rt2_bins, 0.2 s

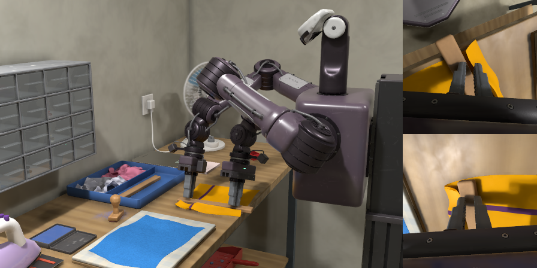R 497 -43 850, 1 34 -94, -6 -94 -34, 13. L 335 -32 852, 2 34 -94, 44 84 32, 12. Base. Camera -99 1254 1405, 38 -89 -24, -92 -39 -1

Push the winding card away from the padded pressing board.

0 128 121 128 128 128 128 225 127 121 129 128 128 128 227 128 128 128
